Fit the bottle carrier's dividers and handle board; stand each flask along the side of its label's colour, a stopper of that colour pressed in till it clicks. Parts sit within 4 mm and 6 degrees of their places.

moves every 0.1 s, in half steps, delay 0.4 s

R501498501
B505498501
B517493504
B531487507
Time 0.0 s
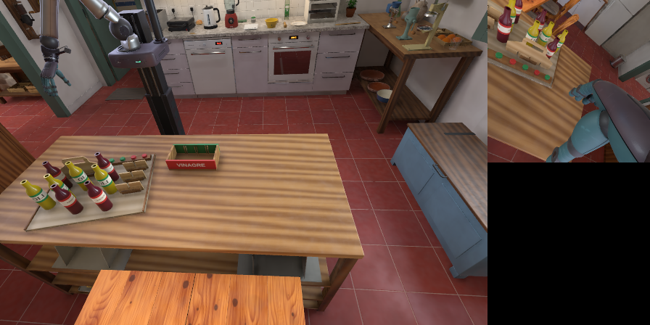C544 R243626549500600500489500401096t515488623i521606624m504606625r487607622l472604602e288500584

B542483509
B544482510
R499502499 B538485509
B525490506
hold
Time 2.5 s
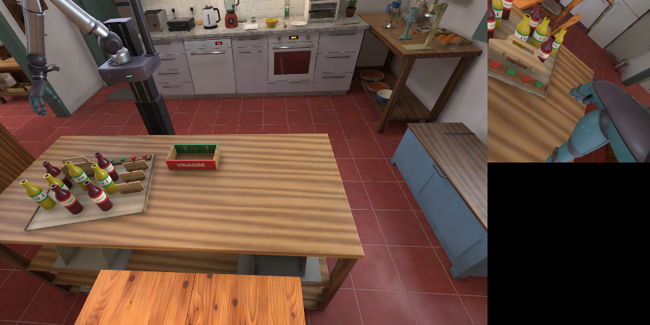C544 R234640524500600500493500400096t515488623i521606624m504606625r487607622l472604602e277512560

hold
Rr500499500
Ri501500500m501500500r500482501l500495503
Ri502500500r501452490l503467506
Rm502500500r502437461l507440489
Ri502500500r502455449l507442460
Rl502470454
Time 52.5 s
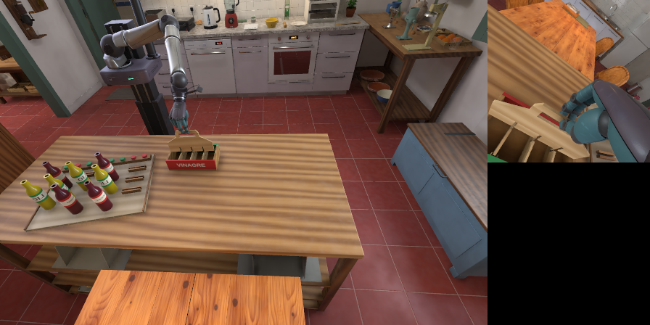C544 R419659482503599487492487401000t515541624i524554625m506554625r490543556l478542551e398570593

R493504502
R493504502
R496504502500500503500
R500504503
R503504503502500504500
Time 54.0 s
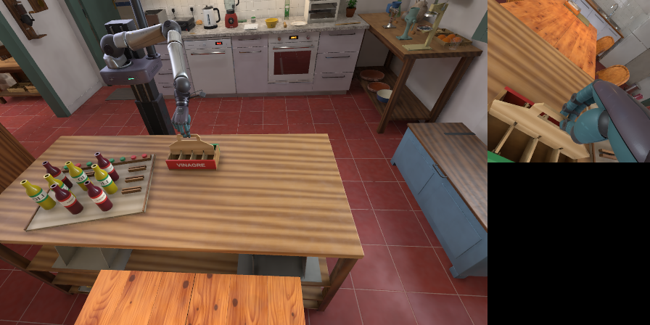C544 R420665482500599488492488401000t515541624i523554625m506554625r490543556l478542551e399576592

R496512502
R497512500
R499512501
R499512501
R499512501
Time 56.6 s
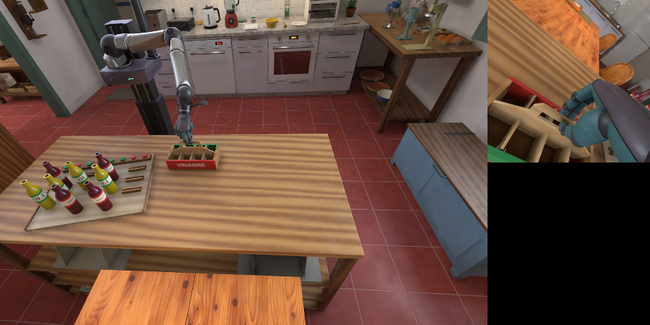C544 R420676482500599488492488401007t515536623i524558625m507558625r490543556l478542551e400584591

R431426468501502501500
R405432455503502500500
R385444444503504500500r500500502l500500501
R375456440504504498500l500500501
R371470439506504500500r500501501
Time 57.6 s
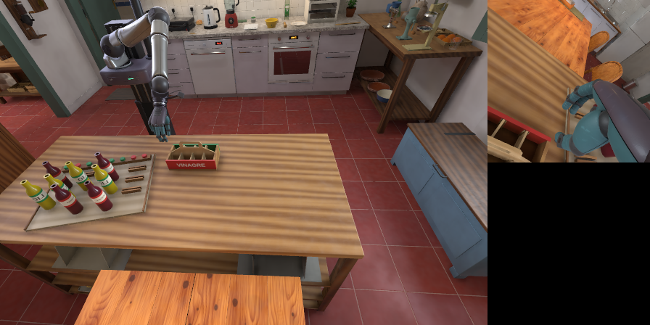C544 R395657469500600490489490401038t515520624i524573625m507573625r490540566l479538559e391556573

R368492439504506498500
R367494438504506498500
R368494436504506498500
R368496436506506500500
R369498437
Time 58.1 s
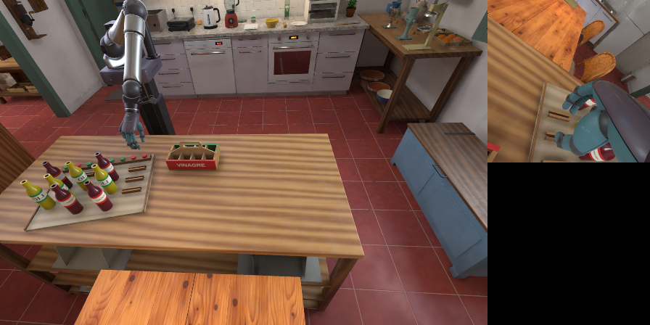C544 R368655456499600495485495401038t515520624i524573625m507573625r490540566l479539559e375544550

R375502440503504500500
R389508448
R410516459
R440524474500502500500
R464528486
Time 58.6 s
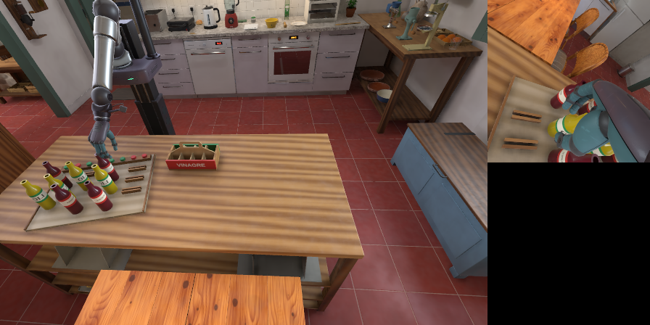C544 R341655442499600499481499402038t515520624i524573625m507573625r490540566l479539559e353540532

R486520495
hold
R496502502500500500500
hold
hold
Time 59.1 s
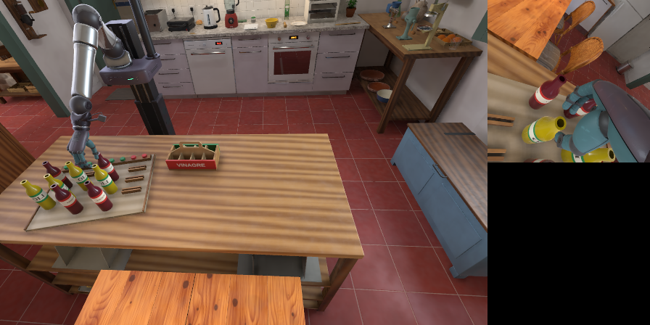C544 R324658434500600500480500402038t515520624i524573625m507573625r490540566l479539559e338543522

hold
R500510503
R501522501501502499500t500505500i500495500m500495500
R501532501
R499534501t500505500i500495500m500495500
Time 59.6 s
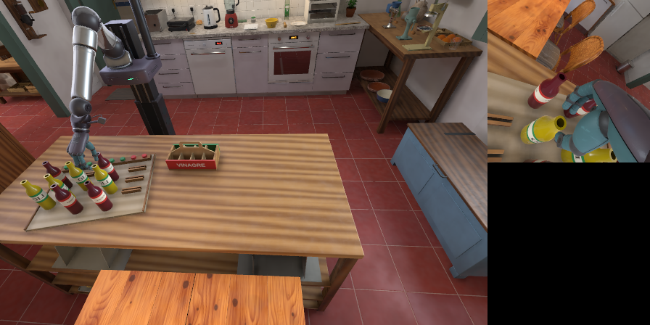C544 R323660433499600500479500402038t515520624i524573625m507573625r490540566l479539559e338544521

R497530503499500499500t500505500i500495500m500495500
R497522503t500504500i500495500m500495500
Rt500504500i500495500m500495500
Rt500502500i500495500m500495500
Rt500499500i500495500m500495500
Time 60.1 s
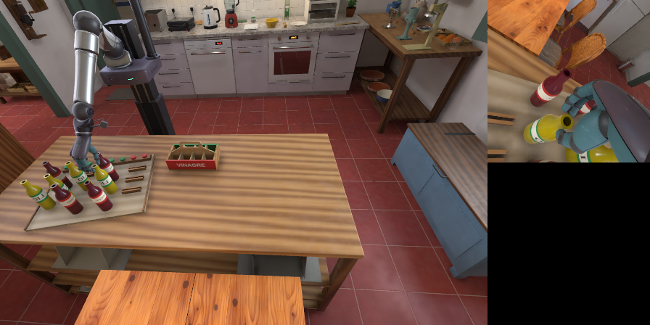C544 R323665433500600501479501402028t515525624i524568625m506568625r490540566l479539559e338548520

Ri500495500m500501500
Rm500501500
Rt501511497i499497498m500496498r500500499l500500499
Rt501519495i498494497m499491497r500500497l500500497
Rt501513497i499496498m499494498l501500497
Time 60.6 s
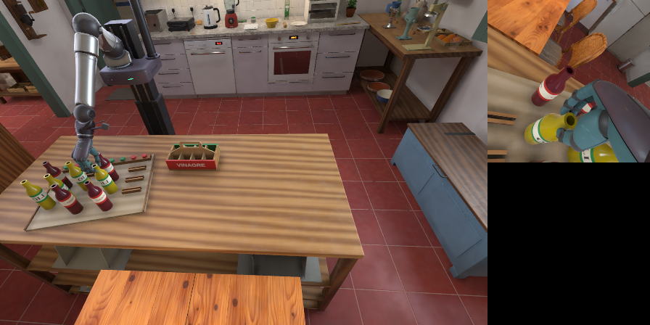C544 R323667433500600500479500402019t515527625i524561626m507562626r490540566l479539559e337549518

Rt501513497i499494499m499493498r500500497
R497496503t501514496i499492498m500492497r500500497l501501498
R500484503t501515495m500491496l500500498
R503470506r500500497l500500498
R517450511500498500500t501517495i498492497r500500497l500500498
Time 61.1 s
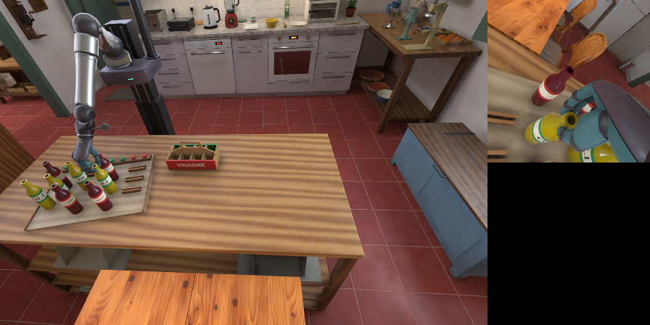C544 R323667433500600500479500402016t515530624i524560625m506562625r490540563l479539557e337549518

R536438520500496500500t501519494i498490496m500490496l500501498
R563430532500492500500t501521493i498489496m500489495r500501498l500501498
R588432544500490500500t502522492r500501498l500501498
R605434552500486500500
R614438557500484500500r499501499l500501499
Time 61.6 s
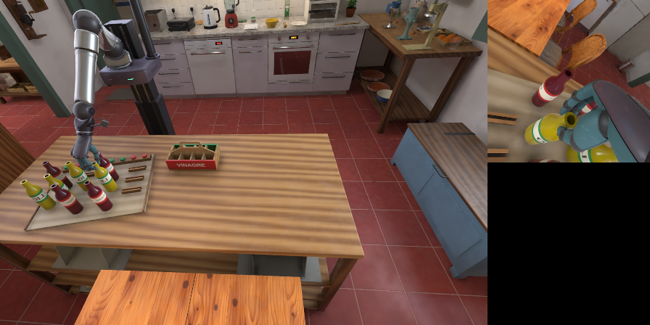C544 R325663434500600500479500402016t515530624i524560625m506562625r490540559l479540554e338547520

R616440560500480500500
R618442559500480500500
R618442559500478500500t502521493r500502499
R619442560500478500500
R619442560500476500500e545476575
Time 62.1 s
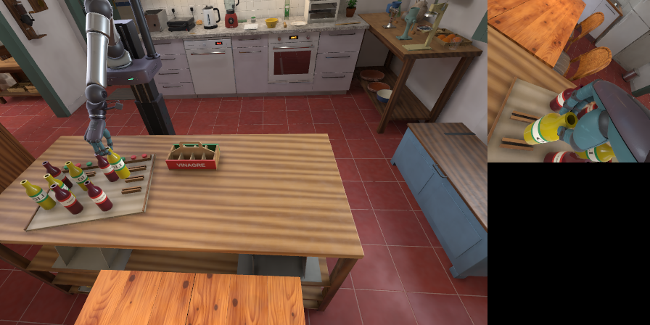C544 R345650443500600500488500401015t515530624i524560625m506562625r490541557l478541551e349537533

R621440559500476500500
R621442559501476499500
R622444560501476499500
R622450560500476500500
R622452560500476500500
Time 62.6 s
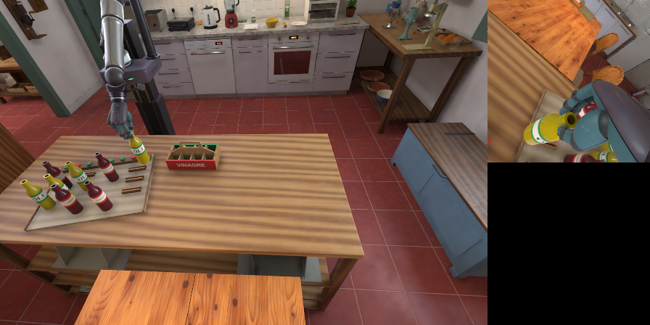C544 R370639455500600500504500400015t515530624i524560625m506562625r490543556l478542551e359529548

R624460561500476500500
R625466563500476500500
R628474563499476499500
R628484563500476500500
R628496563500478500500
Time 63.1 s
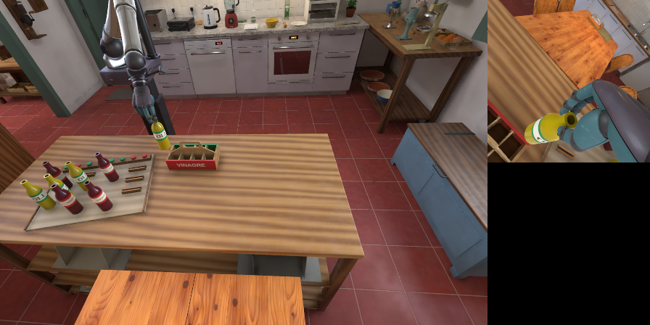C544 R396628467500600500522500402015t515530624i524560625m506562625r490543556l478542551e366526563

R626506561501480499500
R615524556500482497500
R599540549500486497500
R576562539499490499500
R555578529
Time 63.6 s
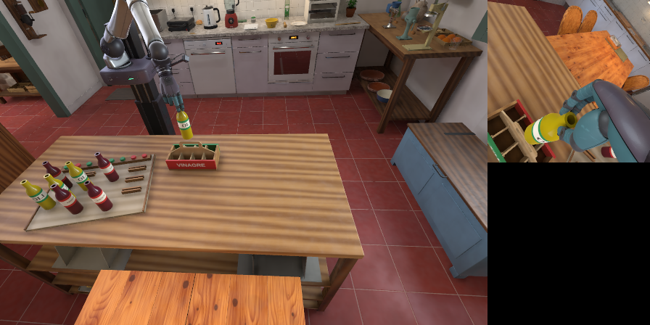C544 R423625480500600500538500407015t515530624i524560625m506562625r490543556l478542551e372528571

R532588519
R514586511
R503570506
R500552503
R497528503
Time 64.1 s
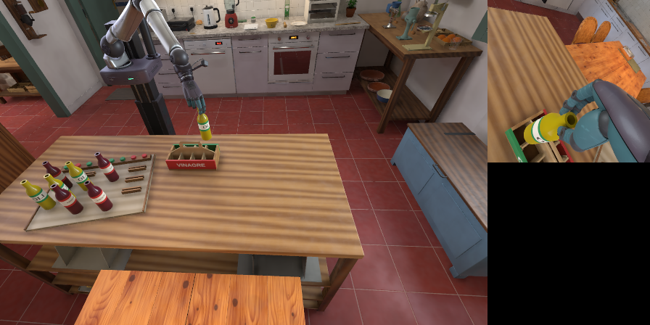C544 R442637488500600500545500411015t515530624i524560625m506562625r490543556l478542551e381538574

hold
hold
hold
R496498493e504510496
R493502487e504512490
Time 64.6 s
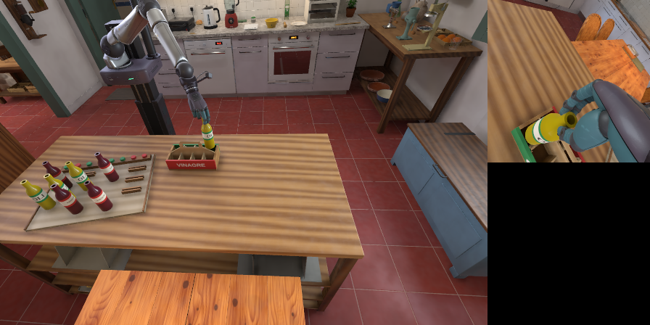C544 R443650489500600500545500411015t515530624i524560625m506562625r490543556l478542551e386547572

R493510487e505516489
R494518495i497488496m499488495
R497528500
R497536503
R496548504
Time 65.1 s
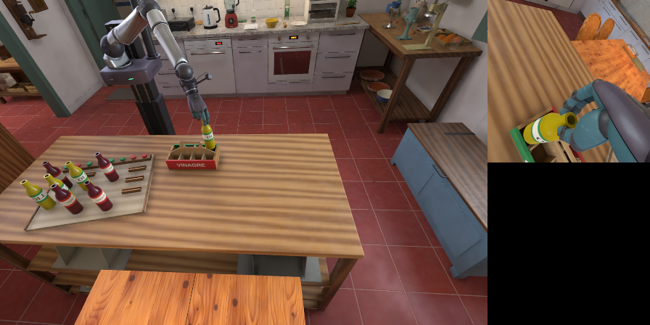C544 R443651488500600500545500411015t515530624i524560625m506562625r490543556l478542551e387547571

R492562503
R489572503t502522493i498489496m500490496
R483578506
R478582506
R478570506
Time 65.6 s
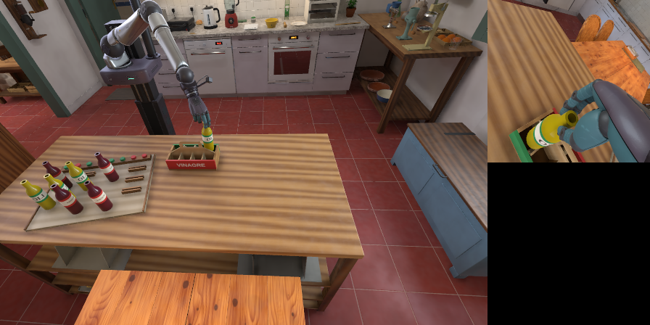C544 R444655487502600498546497411014t515531624i524560626m505561624r490543556l478542551e388550569

R472570507
R470568505t499515495i497484495m500486495
Rt498509498i497486496m500487496r500499501
Rt497503500i497488497m501489497r500499502l501499502
Rr500499503l501499503
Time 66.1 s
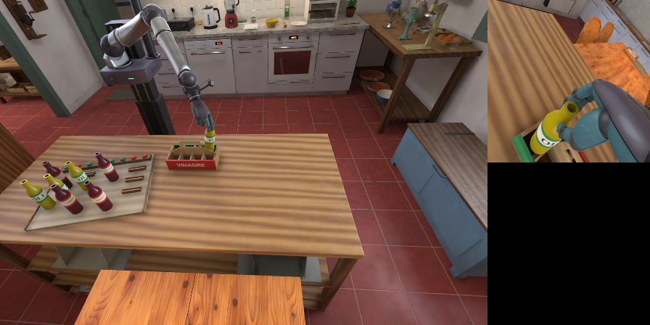C544 R446659487504600497546496411019t518533623i526568627m505567626r490543556l478542551e389554568

Rr500499504l501499503
hold
hold
R497504500501500501500t498502499l500499501
R503486503t500503499i499497500m500499500
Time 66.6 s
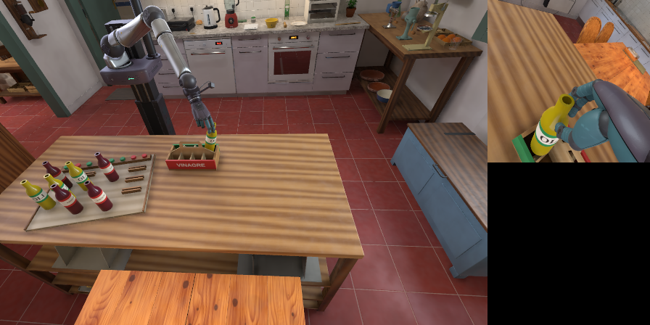C544 R446661486505600497546495411022t522533623i528573627m507567626r490542558l479541553e390556568

R506484503t499499501i500498501m500498501r500499505l500499505
Rt499498502
Rt499499502i501497501m500497501
Rt500503501i500495500m500496501
Rt500505500i500495500m500496500r500500501
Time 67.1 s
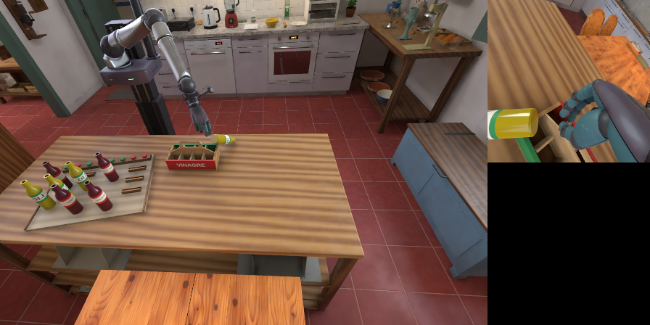C544 R443666487501600500545499411004t516537622i523556625m506557624r490541561l479540555e390558567

Rt500505500m500496500
Rt500505500
Rt501508497i499496498m499496498r500500499l500500499
Rt502517494i498492497m499492496r500500497l500500497
Rt502517493i498491497m499491496l501500497
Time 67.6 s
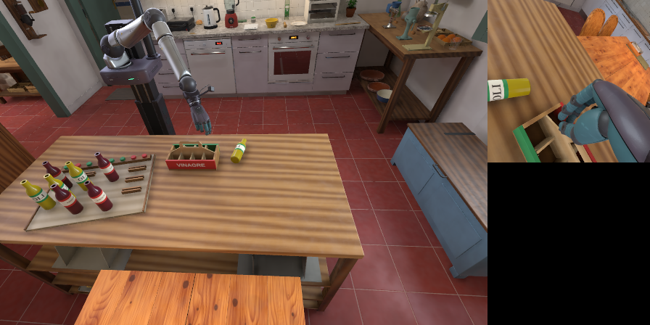C544 R444666487500600500545500411000t515539624i524551626m506552625r490540566l479539560e390557567

Rt501507498i499496499m500496499r500500497l501501497
Rt500501499i499498499m500499499r500500497l501501498
Rt500501500i499499500m500500499r500500497l500500498
Rt500502499i500501500m499500500r500501499l500500499
Rt500505499i500501500m500499500
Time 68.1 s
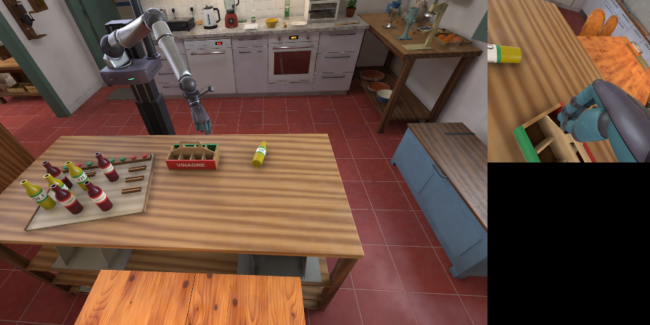C544 R444666487500600500545500411000t515543624i524550626m506549625r490540563l479539557e390557567

Ri500499499
Ri499498499
Rt500504499
hold
hold
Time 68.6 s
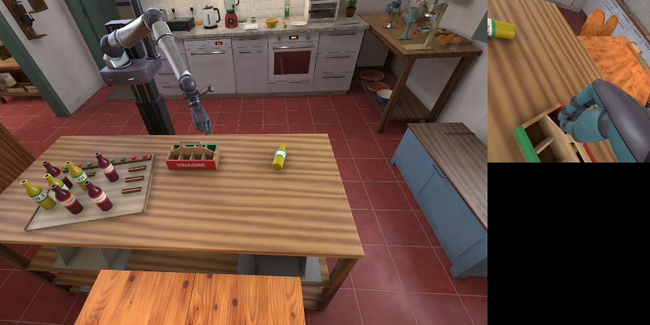C544 R444666487500600500545500411000t515542624i524551626m506550625r491541561l479540555e390558567

hold
hold
Rt500503498
hold
hold
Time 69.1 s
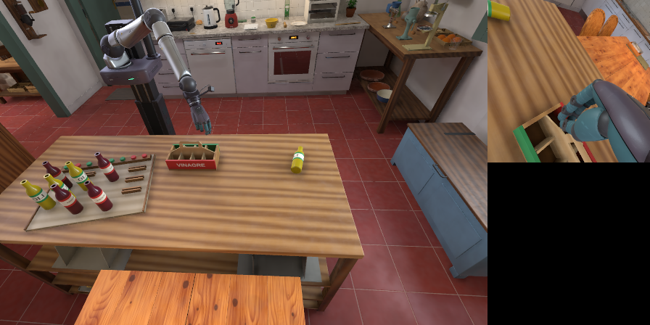C544 R444666487500600500545500411000t515542624i524551625m506550625r490541561l479540555e390558567

hold
hold
Rt500504499
Rr499500499
hold
